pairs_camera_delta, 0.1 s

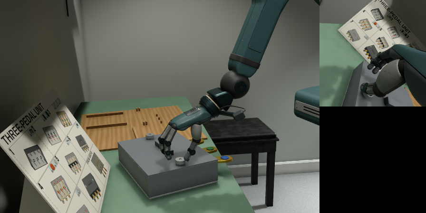R 48 126 934, -21 96 21, -96 -15 -25, 35, tips 16 22 124, 24 72 125, 6 72 125. Base. Camera 1261, -4 -96 -27

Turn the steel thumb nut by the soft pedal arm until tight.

position x=+4 y=+13 z=+3 grip=-1 | base forward=+0 left=+0 turn_left=+0.0
